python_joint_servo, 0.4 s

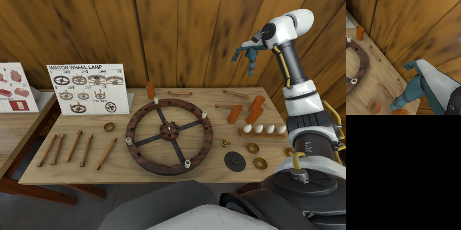R joints 35 58 94 58 -89 4, 499 -523 1141, 0 0 -100, 100 0 0, 96, tips 15 -12 123, 24 105 124, 6 106 125, -10 40 66, -21 39 60. Torso joints 407. Base. Camera 68 -37 1503, 58 -21 -79, -34 -94 0
arm.servo_j([0.604, 1.012, 1.649, 1.006, -1.560, 0.063])
arm.gripper.move(0.096)
arm.move_thumb(0.015, -0.012, 0.123)
arm.move_index(0.024, 0.105, 0.124)
arm.move_middle(0.006, 0.106, 0.125)
arm.move_ring(-0.010, 0.040, 0.066)
arm.move_little(-0.021, 0.039, 0.060)
torso.move(0.407)
base.move(0.000, 0.000, 0.000)

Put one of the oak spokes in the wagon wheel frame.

arm.servo_j([0.603, 1.013, 1.653, 1.006, -1.560, 0.066])
arm.move_index(0.023, 0.106, 0.124)
base.move(0.001, -0.014, 0.014)
